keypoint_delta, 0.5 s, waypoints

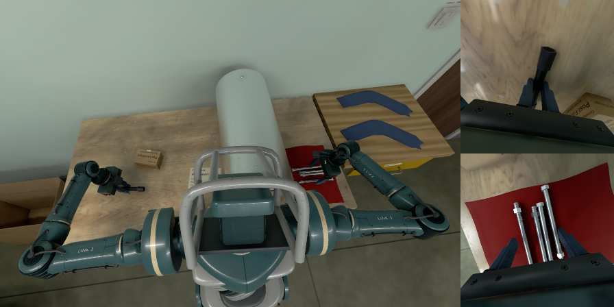R 377 895 395, -26 97 -2, -9 0 100, 81. L -476 903 328, 26 97 0, 4 -1 100, 17. Base. Camera 1728, -1 87 49, 100 1 0

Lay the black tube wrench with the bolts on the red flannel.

R497517504500500522505500479 L500326479508489529503498562 B500500500
